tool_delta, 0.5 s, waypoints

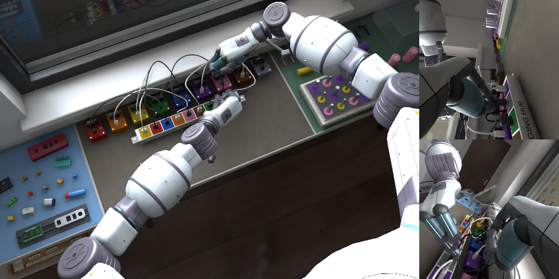R 24 1155 689, -43 88 -19, -82 -47 -33, 0, tips 24 50 134, 28 65 136, 9 56 79. L 33 1219 633, -20 60 77, -88 23 -41, 0, tips 21 -49 154, 25 -69 156, 9 -55 80. Base. Camera 1299, 0 93 37, 100 0 0

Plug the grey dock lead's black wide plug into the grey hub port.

R499500502t502512493i502489494m500500500 L516510512500500500500t502490497i502511497m500499499 B500500500
